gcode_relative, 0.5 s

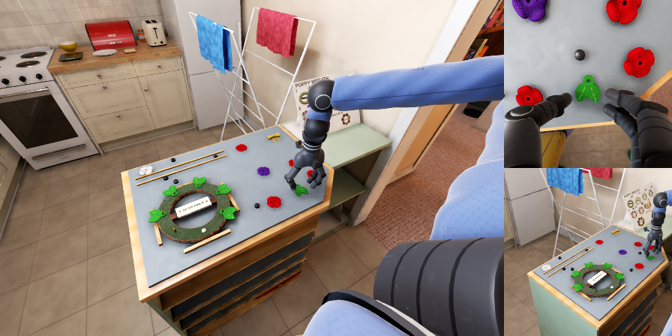R 546 -502 57, 0 1 -100, -19 -98 -1, 55, tips 0 -39 176, 15 38 178, -15 38 178. Base. Camera 127 -49 682, 65 -35 -68, -48 -88 0

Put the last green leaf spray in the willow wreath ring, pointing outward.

G91 G1 X0.0 Y-0.5 Z-9.3 A-0.1 B-0.4 C0.7 S46.0
M100 (thumb) 0.0 5.3 0.1
M100 (index) 0.0 -4.8 0.0
M100 (middle) 0.0 -5.7 0.1
